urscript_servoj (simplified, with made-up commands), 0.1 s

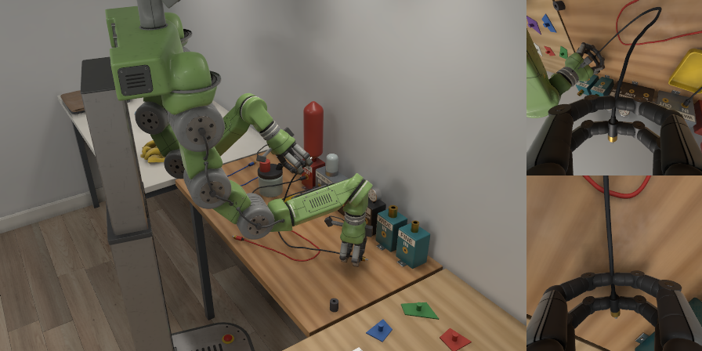R joints -4 4 24 70 41 -120 -6, 511 -170 20, 1 0 -100, 64 77 1, 0, tips 18 -8 128, 18 6 127, -18 11 129, -18 -11 129. L joints -29 -27 38 125 139 120 92, 419 10 255, 55 -30 -78, -11 90 -42, 0, tips 18 8 129, 18 -6 130, -18 -12 129, -18 10 128. Torso joints 742. Base. Camera -49 -1303 1061, 22 83 -51, 96 -28 -5
right: servoj([-0.0632, 0.0611, 0.4261, 1.2133, 0.7116, -2.0860, -0.1077])
right: rq_move(255)
right: set_thumb([0.018, -0.008, 0.128])
right: set_index([0.018, 0.006, 0.127])
right: set_middle([-0.018, 0.011, 0.129])
right: set_ring([-0.018, -0.011, 0.129])
left: servoj([-0.5106, -0.4782, 0.6673, 2.1745, 2.4251, 2.0864, 1.6085])
left: rq_move(255)
left: set_thumb([0.018, 0.008, 0.129])
left: set_index([0.018, -0.006, 0.130])
left: set_middle([-0.018, -0.012, 0.129])
left: set_ring([-0.018, 0.010, 0.128])
set_torso([0.742])
set_base([0.000, 0.000, 0.0000])

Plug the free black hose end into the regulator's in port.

right: servoj([-0.0618, 0.0558, 0.4468, 1.2177, 0.7319, -2.1214, -0.0882])
right: set_thumb([0.018, 0.011, 0.114])
right: set_index([0.018, -0.021, 0.105])
right: set_middle([-0.018, -0.021, 0.104])
right: set_ring([-0.018, 0.021, 0.103])
left: servoj([-0.5100, -0.4778, 0.6679, 2.1737, 2.4248, 2.0875, 1.6075])
left: rq_move(254)
left: set_thumb([0.018, -0.013, 0.112])
left: set_index([0.018, 0.025, 0.101])
left: set_middle([-0.018, 0.018, 0.104])
left: set_ring([-0.018, -0.020, 0.104])
set_base([0.000, 0.000, -0.0002])
